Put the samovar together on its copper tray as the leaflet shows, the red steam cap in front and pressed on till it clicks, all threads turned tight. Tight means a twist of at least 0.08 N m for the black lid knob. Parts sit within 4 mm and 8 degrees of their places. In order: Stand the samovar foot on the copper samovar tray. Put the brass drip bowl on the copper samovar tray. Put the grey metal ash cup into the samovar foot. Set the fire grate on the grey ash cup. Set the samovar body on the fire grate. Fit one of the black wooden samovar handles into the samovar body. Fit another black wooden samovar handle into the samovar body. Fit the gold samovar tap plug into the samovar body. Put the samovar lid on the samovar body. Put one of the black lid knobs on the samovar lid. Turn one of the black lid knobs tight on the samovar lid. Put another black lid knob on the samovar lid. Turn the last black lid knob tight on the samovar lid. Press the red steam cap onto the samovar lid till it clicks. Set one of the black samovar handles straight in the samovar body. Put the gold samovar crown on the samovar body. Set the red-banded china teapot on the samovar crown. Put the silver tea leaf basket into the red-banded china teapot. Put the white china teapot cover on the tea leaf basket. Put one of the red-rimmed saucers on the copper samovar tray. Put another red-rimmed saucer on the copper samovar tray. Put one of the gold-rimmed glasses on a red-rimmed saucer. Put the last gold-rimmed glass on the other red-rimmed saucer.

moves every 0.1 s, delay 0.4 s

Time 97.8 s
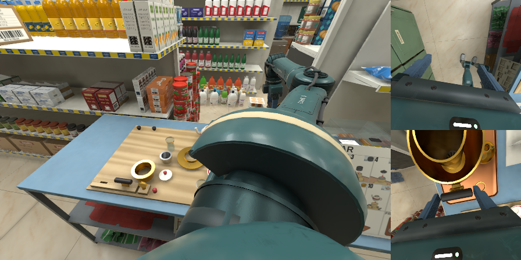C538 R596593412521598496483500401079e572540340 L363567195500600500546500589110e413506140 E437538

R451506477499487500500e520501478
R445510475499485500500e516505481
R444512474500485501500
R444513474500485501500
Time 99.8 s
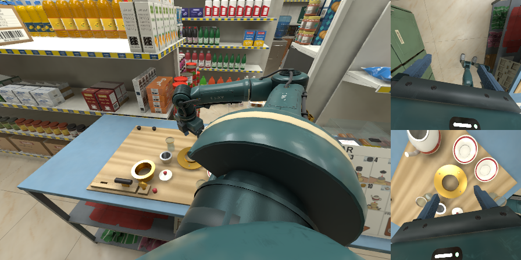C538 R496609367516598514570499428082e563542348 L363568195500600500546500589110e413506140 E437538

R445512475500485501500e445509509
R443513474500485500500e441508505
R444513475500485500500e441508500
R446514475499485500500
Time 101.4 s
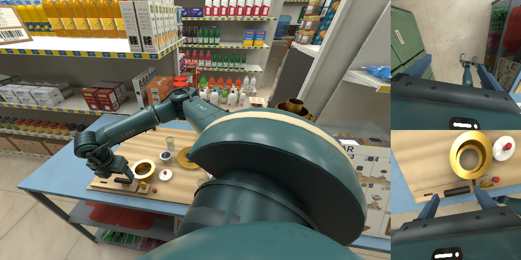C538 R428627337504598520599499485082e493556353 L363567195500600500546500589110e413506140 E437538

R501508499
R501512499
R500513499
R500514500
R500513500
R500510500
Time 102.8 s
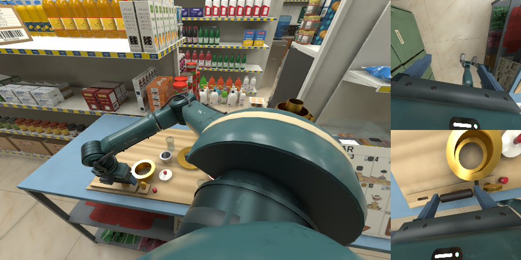C538 R428636337504598520599500484082e493560352 L363567195500600500546500589110e413506140 E437538

R500496500
R500491500500500500493
R500485500
R500478500
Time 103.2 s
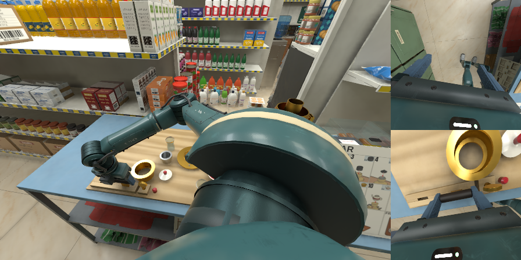C538 R428636337504598520599500484070e493560352 L363567195500600500546500589110e413506140 E437538

R500471500500500500504
R500466500e503483504
R500463500e503481504
R500465500
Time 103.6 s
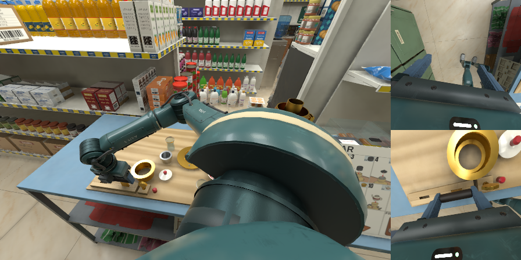C538 R429633337504598520599500484069e493558353 L363567195500600500546500589110e413506140 E437538

R500479500
hold
hold
R500500500
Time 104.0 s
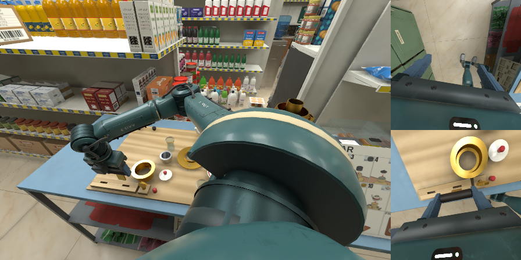C538 R428619337503598520599500484069e494552355 L363567195500600500546500589110e413506140 E437538

B499500500
B492497500
B479493500
B463488500
B452484500
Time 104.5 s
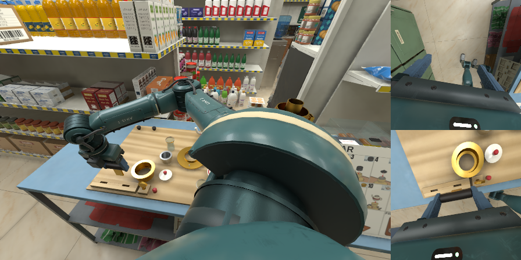C538 R428614337504598520599500484069e495550355 L363567195500600500546500589110e413506140 E437538

B445481500
B445481500
B451483500
B461487500
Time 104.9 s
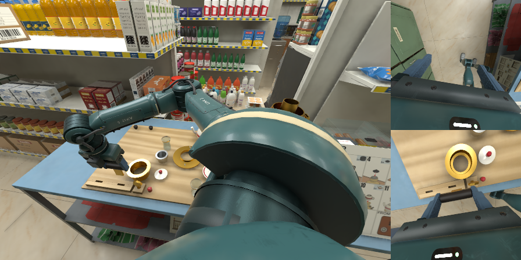C538 R429614337504598520599499484069e495550355 L363568195501600500546500589110e414506140 E437538

B474492500
B489497500
hold
hold
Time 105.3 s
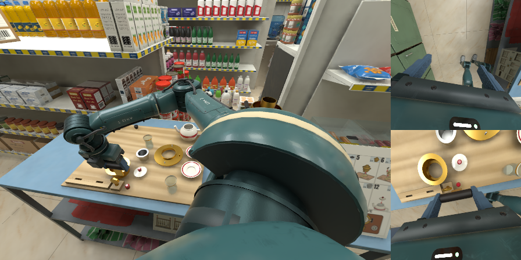C538 R428614337503598520599500484069e494550355 L363567195500600500546500589110e413506140 E437538

hold
hold
hold
hold
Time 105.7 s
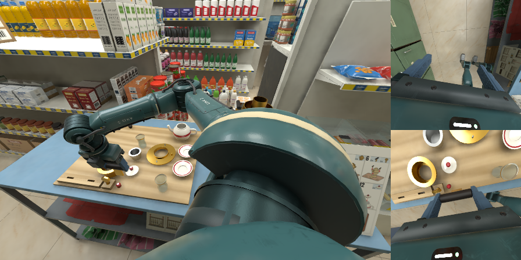C538 R428613337503598520599500484069e494550355 L363567195500600500546500589110e413506140 E437538

hold
hold
R506498502500501500500
R514496505500503500500
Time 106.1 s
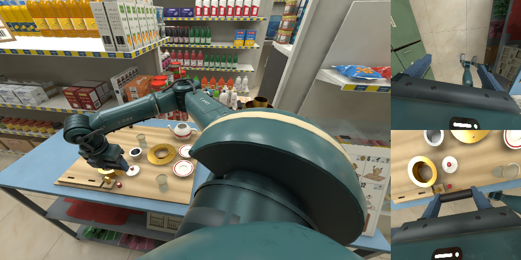C538 R428614337504598520599500484069e495550355 L363567195500600500546500589110e413506140 E437538

R526493510500506500500
R538490514500509500500
R550487518500512500500
R556486520500514500500
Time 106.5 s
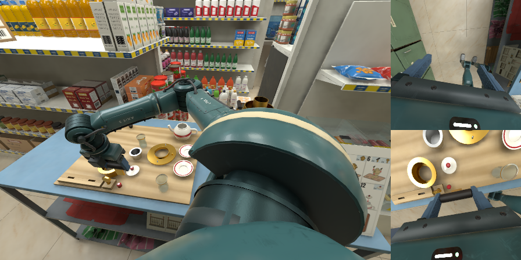C538 R430613337504598520599500483069e496550355 L363567195500600500546500589110e413506140 E437538

R558485520500514499500
R559485520500514499500
R559484521500514499500
R559484521500514499500
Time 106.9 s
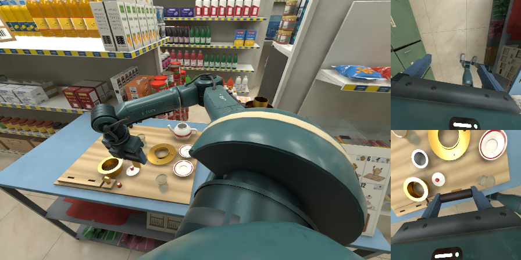C538 R447609343506598519595500469069e511548359 L363567195500600500546500589110e413506140 E437538

R559485521500514499500
R558486520500513500500
R559485520500514500500
R558485520500514499500e551498470
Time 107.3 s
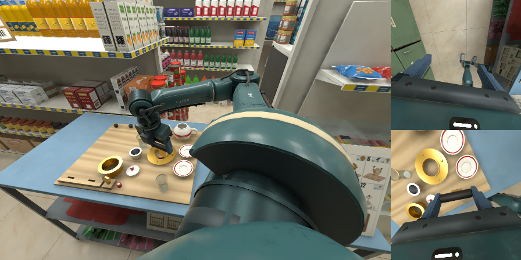C538 R469603351510598518588500453069e536545358 L363567195500600500546500589110e413506140 E437538

R557485520500514499500e544501468
R557485520500513499500e540503467
R559485521500514500500
R558486520500514500500e530492465
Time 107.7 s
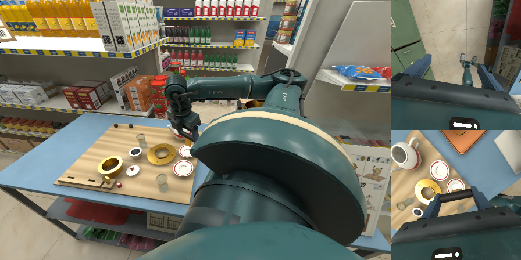C538 R497596360513598515575500434069e561542348 L363567195500600500546500589110e413506140 E437538

R558485520500514499500e524481468
R558484520500513499500e520482470
R557485520500513500500e515484474
R558485520500514500500e511480477
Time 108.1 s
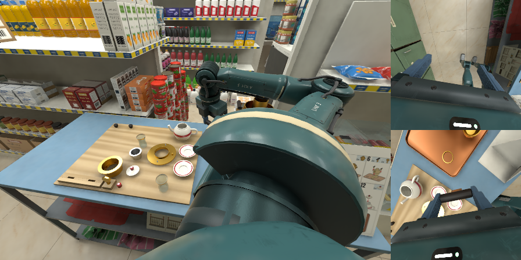C538 R518591367516598512563500422069e579543334 L363567195500600500546500589110e413506140 E437538

R558485521500514499500e508485482
R557484521501514499500
R556485522501514499500
R557486524500514499500
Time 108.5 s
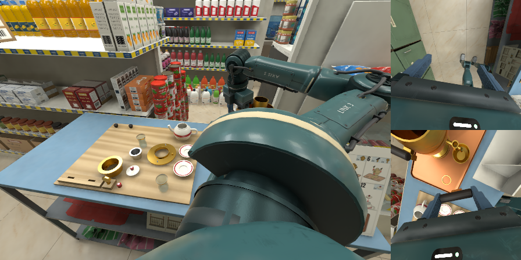C538 R545584377518598508544499410069e588536321 L363567195500600500546500589110e413506140 E437538

R555486526500513500500e495498509
R552487528501513500500e492499515
R548489531501513499500e486498524
R544491534500512499500
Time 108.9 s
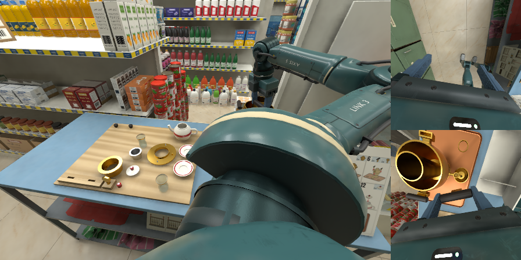C538 R567578385520598505526500404069e590531316 L363567195500600500546500589110e413506140 E437538

R536501533500511499500
R529514530501511499500
R523524525501510499500
R514530516500509499500
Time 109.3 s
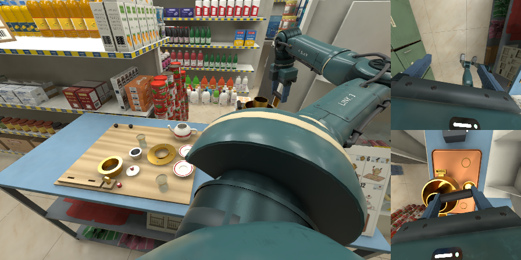C538 R589572396520598501507500400069e586530322 L363567195500600500546500589110e413506140 E437538

R506529508500507499500
R501522503500504499500
R500513501500502500500
hold
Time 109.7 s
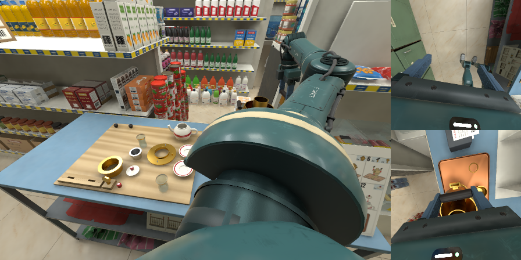C538 R604577409520598498489500401069e575532337 L363567195500600500546500589110e413506140 E437538

hold
R499500500
hold
hold
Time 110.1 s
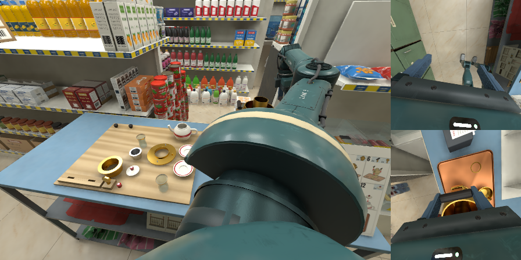C538 R605586410520598497483500401069e572535340 L363567195500600500546500589110e413506140 E437538

hold
R500501500
R500503500
R500505499500501500500
R500505499
R500505499
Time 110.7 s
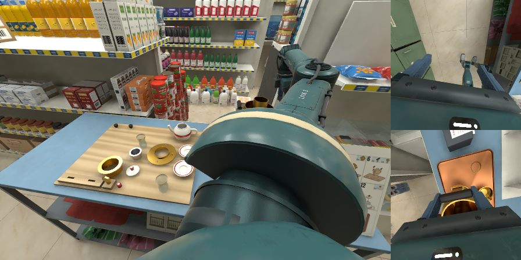C538 R605586410520598497483500401069e572536340 L363567195500600500546500589110e413506140 E437538

R500505500
R500505500
R500505500
R500506500
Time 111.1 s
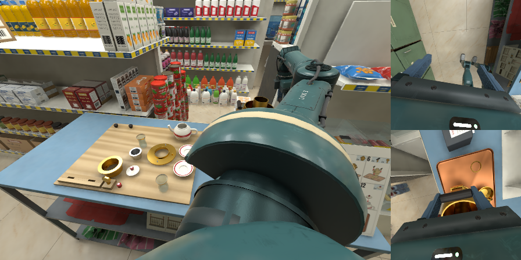C538 R605588410520598496483500402069e572536340 L363567195500600500546500589110e413506140 E437538

R500506500
R500506500
R500505500
R500505500
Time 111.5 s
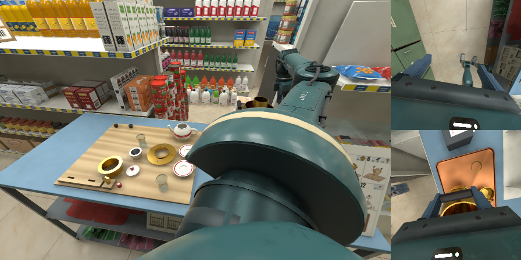C538 R605590410520598496483500402069e573537340 L363567195500600500546500589110e413506140 E437538

R500505500
R500505500
R500504500
R500502500
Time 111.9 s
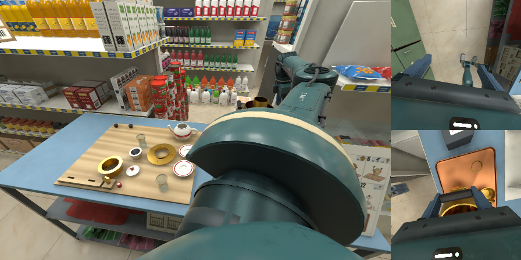C538 R605592410520598496483500402069e573538340 L363567195500600500546500589110e413506140 E437538

R500501500
hold
hold
R500502500500500500510
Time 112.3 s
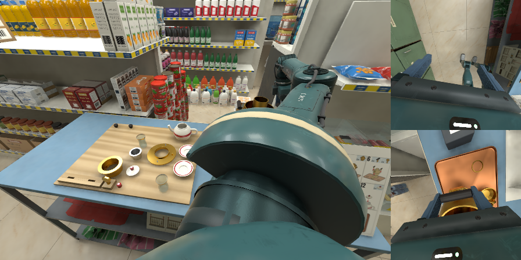C538 R605595410520598496483500402069e573539340 L363567195500600500546500589110e413506140 E437538

hold
R500501500
hold
R500498500
R500494500
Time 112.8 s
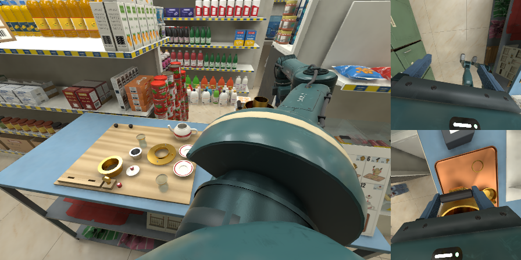C538 R605595410520598497483500402078e573539340 L363567195500600500546500589110e413506140 E437538

R500488500
R500481500
R497474499500497500460e503494497
R491466497500489500460
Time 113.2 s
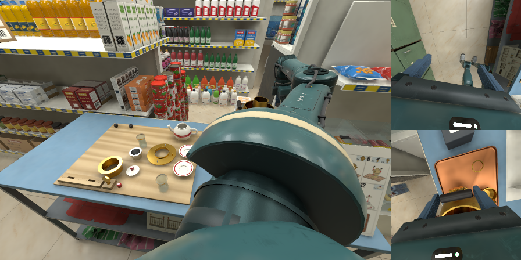C538 R605595410520598497483500402079e573539340 L363567195500600500546500589110e413506140 E437538

R480465494500483501460
R466474489500480501460
R455485485500478501467
R447496481499476502500
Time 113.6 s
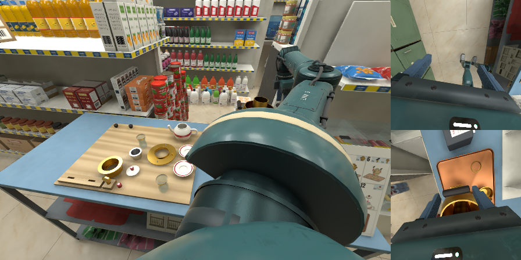C538 R604586410520598497486500401071e573537339 L363567195500600500546500589110e413506140 E437538

R441504479499474502500
R440511479499474502500e511507485
R439515478499473502500
R438516478498473503500
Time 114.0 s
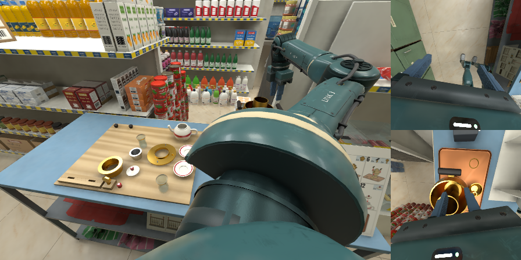C538 R589576405519598503516500401035e581532330 L363568195500600500546500589110e413506140 E437538

R438516478497473502500
R439516479498474502500
R439516478498473502500e494506510
R439515478498473502500e491507514
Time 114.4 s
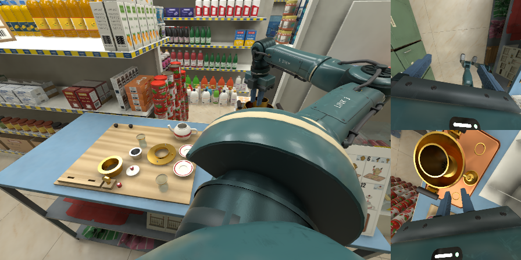C538 R564580396515598509552500415024e586533323 L363567195500600500546500589110e413506140 E437538

R439515478498473502500e487508519
R439515478498474501500
R439515478498473501500
R440516477498474501500
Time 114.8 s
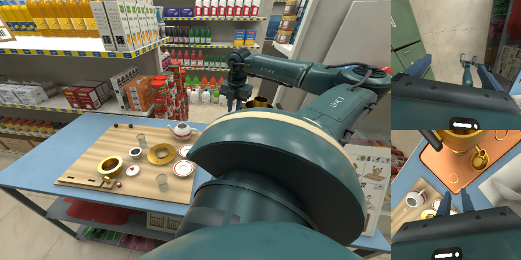C538 R539586387509599511580499441024e585534325 L363567195500600500546500589110e413506140 E437538

R441515478498474501500
R440515478498473500500
R440515478498473500500
R440515477498474500500
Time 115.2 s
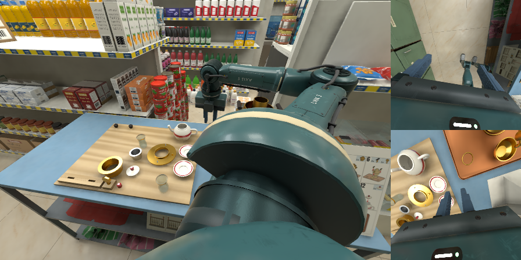C538 R513593378504599511597499476024e578537335 L363568195500600500546500589110e413506140 E437538

R440514477498474500500
R441514478498474500500
R441515478498473500500
R441515478498474500500
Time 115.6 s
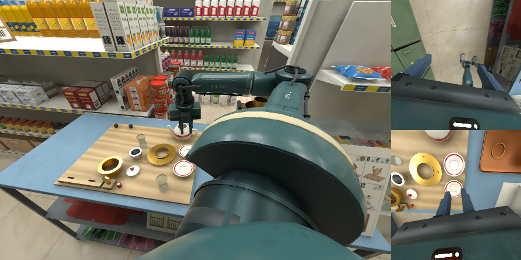C538 R488600368500600508599499515024e564540347 L363568195500600500546500589110e413506140 E437538

R441515478498474500500e441514509
R441514478499474500500e439512504
R441514478499474499500e439511499
R442515477499474499500e439511494
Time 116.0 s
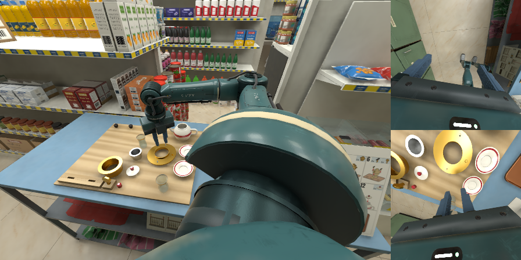C538 R463606359498600505586499551024e542546357 L363567195500600500546500589110e413506140 E437538

R443517478499474499500
R445520479499474500500
R449521481500476500500
R460523485500480499500
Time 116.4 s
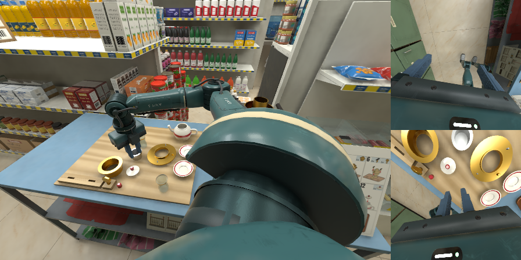C538 R438612350499600502561500579024e516552359 L363568195500600500546500589110e413506140 E437538

R471523490500484499500
R483519495500489500500
R493514498500493501500
R498507500
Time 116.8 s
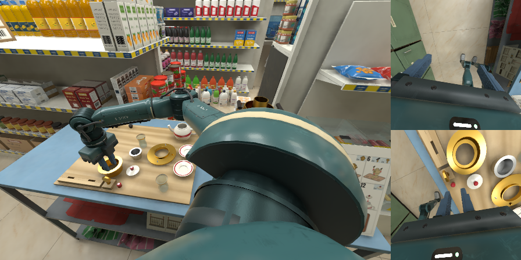C538 R416620341500600500528500596024e492557353 L363567195500600500546500589110e413506140 E437538

R500503501500499500500
hold
hold
hold
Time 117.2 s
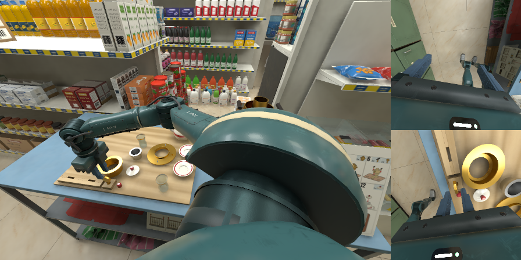C538 R409628339500600500514500599024e483560347 L363567195500600500546500589110e413506140 E437538

R500504500
R499508500500501500500
R499511500
R499512500
R500513500
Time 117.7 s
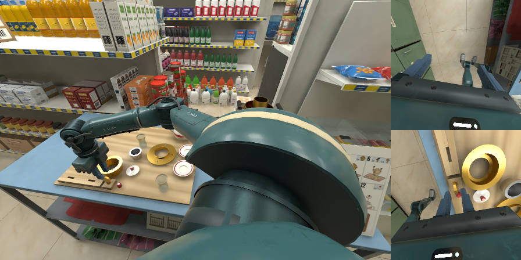C538 R409628339500600500513500599024e482561347 L363567195500600500546500589110e413506140 E437538

R500513500
R500510500
R500506500500500500476
R500502500
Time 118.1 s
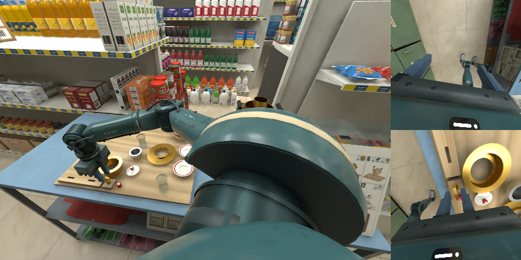C538 R409633339501600500514500599024e482562346 L363567195500600500546500589110e413506140 E437538

hold
hold
hold
hold
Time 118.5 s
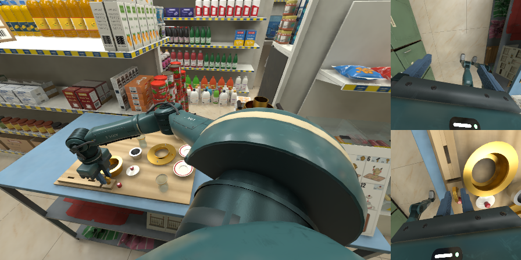C538 R409636339501600500514500599018e481564345 L363567195500600500546500589110e413506140 E437538

hold
R500496500
R500491500
R500484500
R502480501
R514480504
